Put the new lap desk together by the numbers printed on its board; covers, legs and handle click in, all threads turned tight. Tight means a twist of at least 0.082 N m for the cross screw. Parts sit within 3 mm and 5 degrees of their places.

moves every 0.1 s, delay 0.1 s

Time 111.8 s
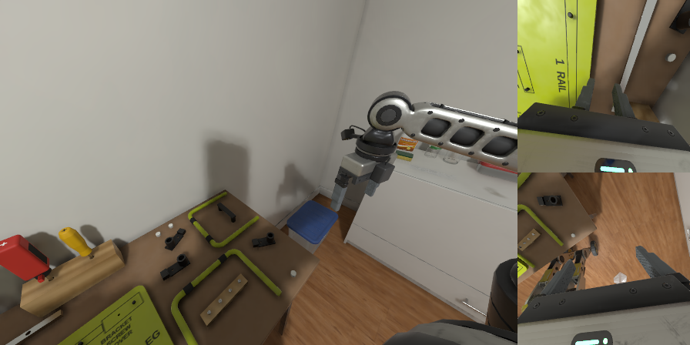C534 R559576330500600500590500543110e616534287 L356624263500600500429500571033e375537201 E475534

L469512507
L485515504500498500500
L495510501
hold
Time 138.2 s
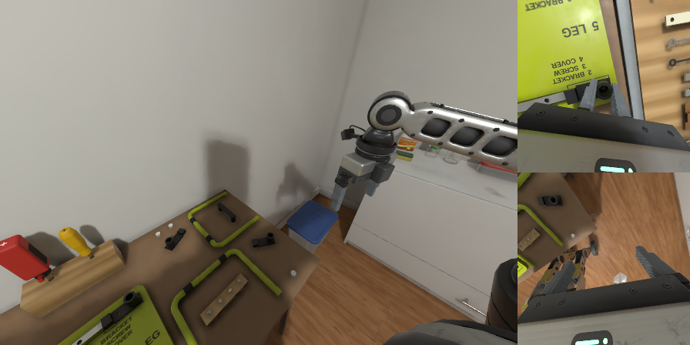C534 R559576330500600500590500543110e616534287 L341631211511594468407498463024e378542184 E474534

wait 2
L499500500499501500500
L499502500
L499504500500501500500
L500505500
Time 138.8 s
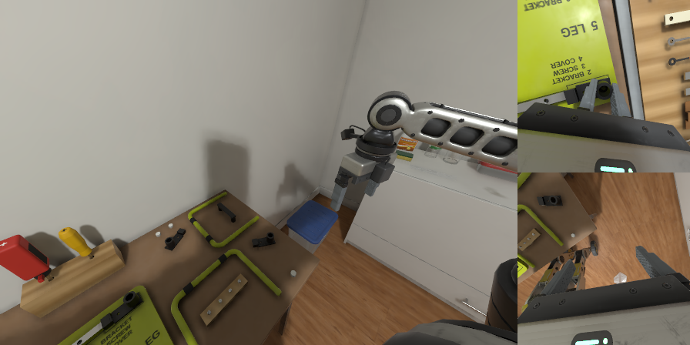C534 R559576330500600500590500543110e616534287 L341631211511594467407498464024e378542184 E474534

L500505500
L500506500
L500507500
L501509500499499501500
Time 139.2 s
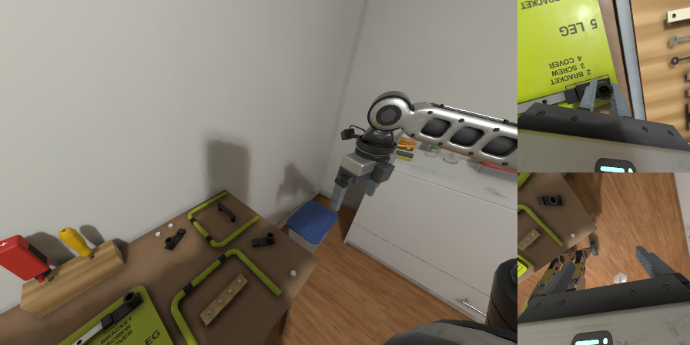C534 R559576330500600500590500543110e615534287 L340633211512594468407499464024e377543185 E474534

L501510500499498501500
L500500500499501501500
hold
hold
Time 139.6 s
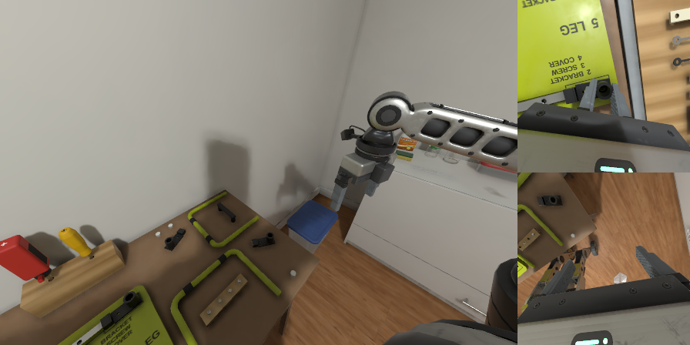C534 R559576330500600500590500543110e616534287 L341633211512594468407499464024e378543185 E475534

hold
hold
hold
L501497500
L501494500
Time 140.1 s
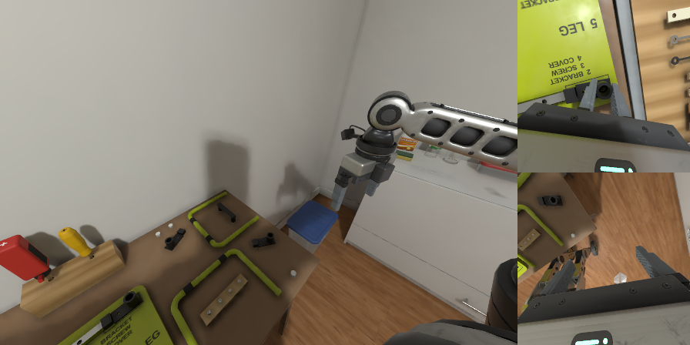C534 R559576330500600500590500543110e616534287 L341632211511594467407499464024e378543185 E474534

hold
hold
hold
L500499499497497500500
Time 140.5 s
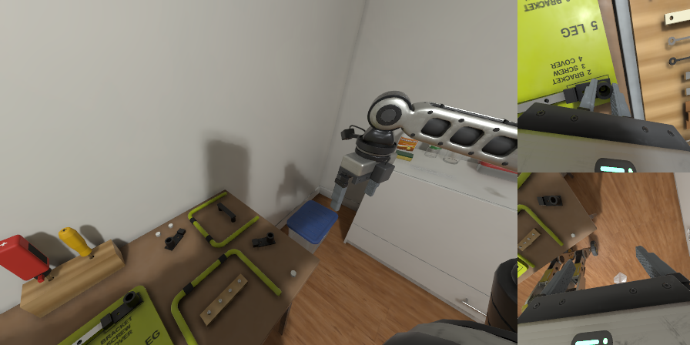C534 R559576330500600500590500543110e616534287 L341631211511594467407499464024e378542184 E474534

L501499499495494499500
L501501500496496499500
L500503499
hold
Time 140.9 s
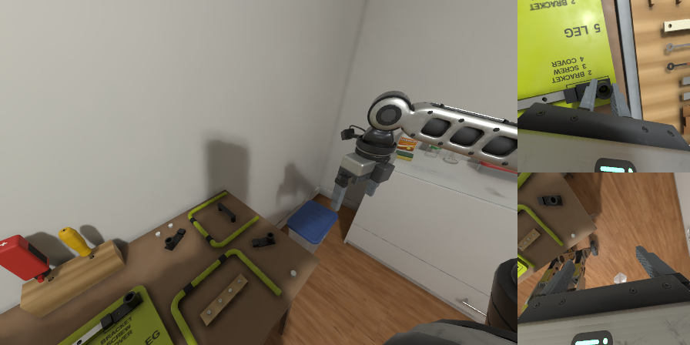C534 R559576330500600500590500543110e616534287 L341632210514592463409498459024e377544187 E475534

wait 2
L500500501
L500501501
L500503501
L500504500
hold
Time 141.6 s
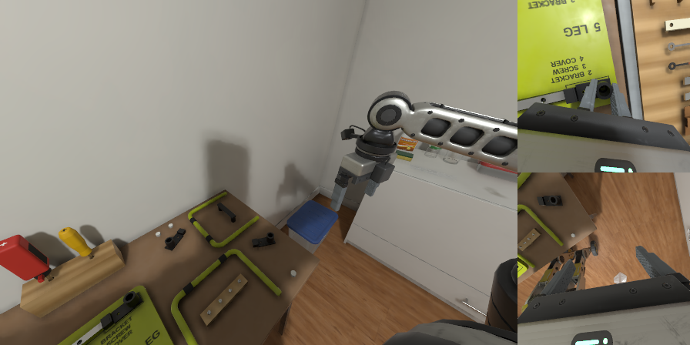C534 R559576330500600500590500543110e616534287 L341632211514592463409498459024e377544187 E475534

hold
hold
L500502499
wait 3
L500500499
L500498499
hold
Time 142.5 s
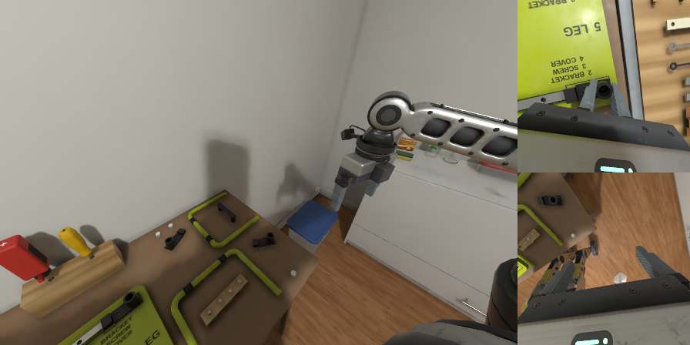C534 R559576330500600500590500543110e616534287 L341632210514592463409498459024e377544187 E474534

hold
L500501500
L500502500
L500503500
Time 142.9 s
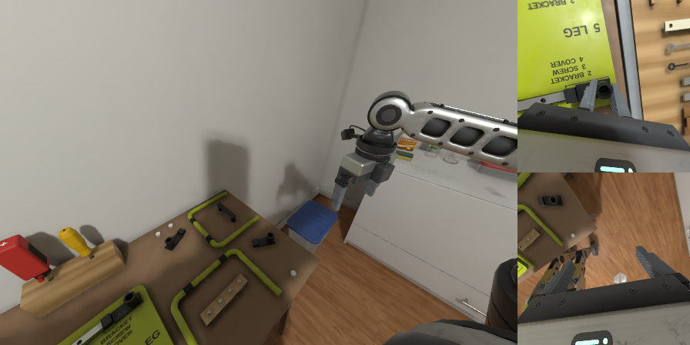C534 R559576330500600500590500543110e616534287 L341632210514592463409498459024e377544187 E474534

L500503500
L500502500
L500501500
hold
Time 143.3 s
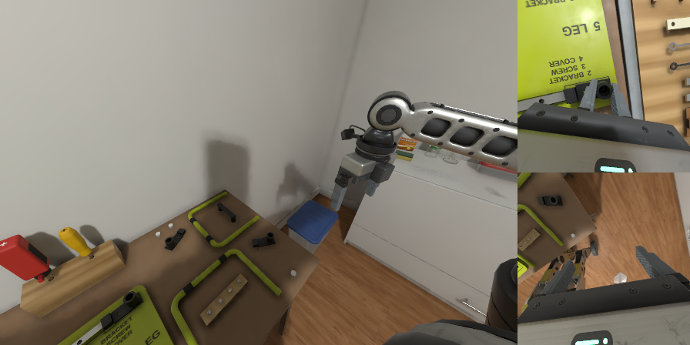C534 R559576330500600500590500543110e616534287 L341633210514592463409498459024e377544188 E475534

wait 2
L500501500
L500502501
L500504501
L500505500
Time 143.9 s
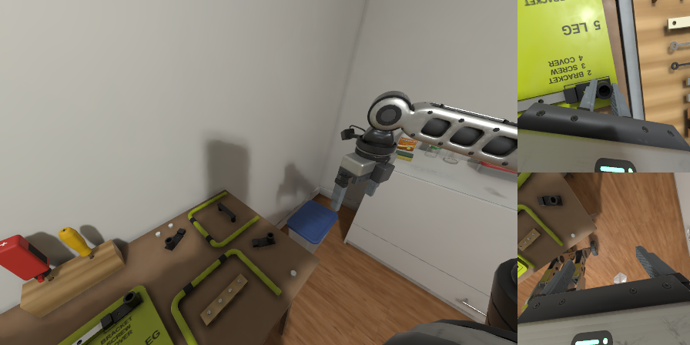C534 R559576330500600500590500543110e616534287 L341634211514592463409498459024e377545188 E475534

L500504500
hold
hold
L500501500500499501500
L499501501500498501500
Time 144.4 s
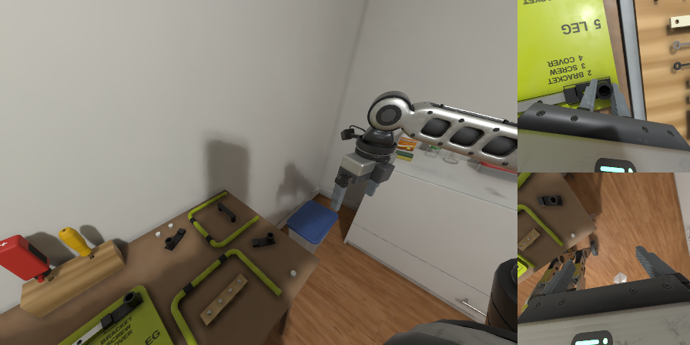C534 R559576330500600500590500543110e616534287 L341635210514592463409498459024e377545188 E475534

L499501501
hold
hold
L499501500500500500522
hold
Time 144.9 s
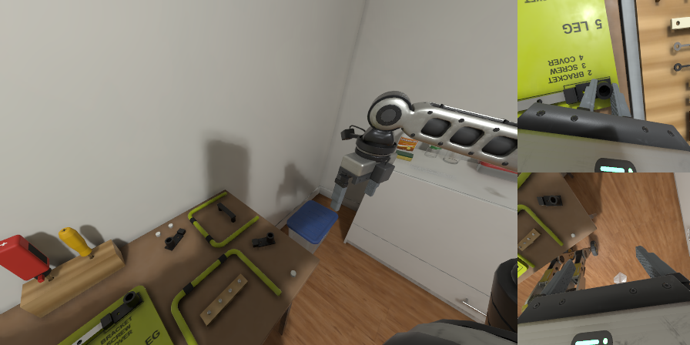C534 R559576330500600500590500543110e616534287 L341635210515592464409498458024e377545189 E475534

L500500500
hold
L500491500
L500475500
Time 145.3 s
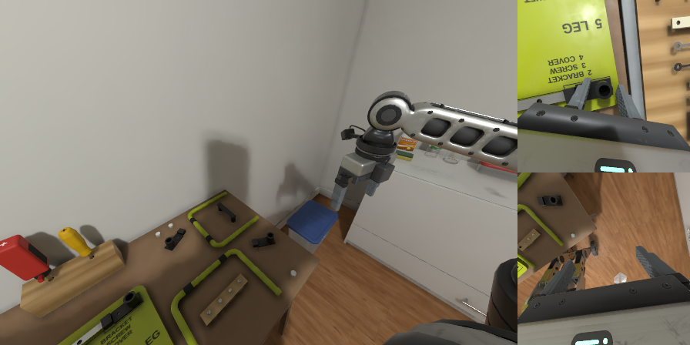C534 R559576330500600500590500543110e616534287 L341635210515592464409498458046e377545189 E474534

L505467509500504501500
L514472524502510501500
L523483539503516501500
L529493549504520501500
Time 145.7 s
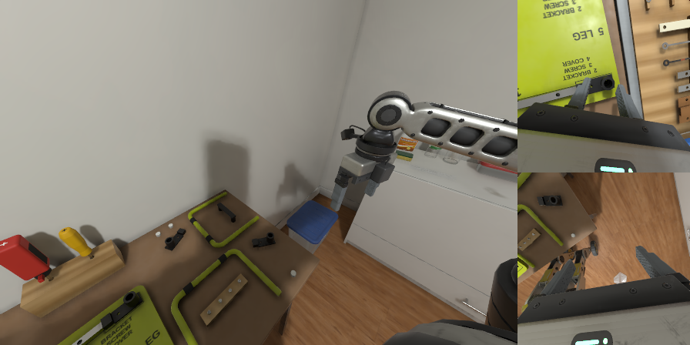C534 R559576330500600500590500543110e616534287 L344624216511593464406498465046e378541184 E474534

L532499554505521500500
L533500555505521500500
L533501555505522500500
L534501556505522499500e496506534
